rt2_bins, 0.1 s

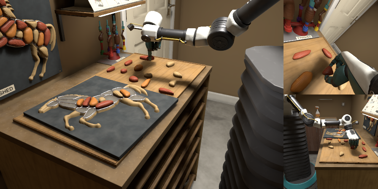R 469 -597 63, 0 0 -100, 7 -100 0, 19, tips 15 22 124, 15 69 125, 6 44 64, -10 42 56, -22 41 51. Base. Camera 335 569 471, 14 -87 -47, -99 -15 -1

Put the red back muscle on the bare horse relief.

0 127 132 129 128 128 141 244 128 128 128 128 128 128 128 128 128 128 128 128 128 128 128 128 128 128
